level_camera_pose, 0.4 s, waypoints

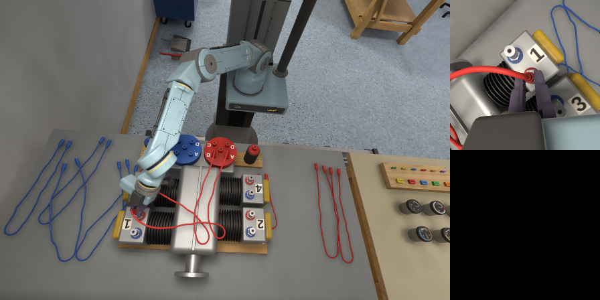R -194 682 137, -35 76 -55, -85 -1 53, 13. Base. Camera 883, 9 88 46, 99 -10 0
R451670284465576445415499553013 B500500500

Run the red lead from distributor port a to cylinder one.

R451671284466577446415500553000
